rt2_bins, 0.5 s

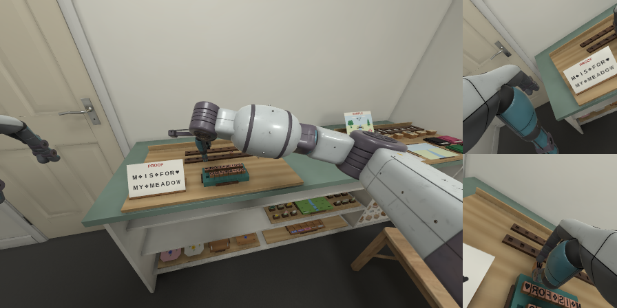R 836 -68 905, 15 -2 -99, 98 -16 15, 5, tips 22 39 153, 24 75 155, 9 55 80. L 636 333 1045, 0 0 -100, -100 0 0, 119, tips 22 14 152, 30 -130 154, 6 -130 154. Base. Head -16 31. Camera 264 -24 1253, 82 -23 -52, -27 -96 0

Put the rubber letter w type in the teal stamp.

0 79 132 112 129 124 128 255 128 128 128 128 128 128 128 128 128 128 128 128 128 128 128 0 128 128 128 128 128 128 128 128 128 128 128 128 128 128
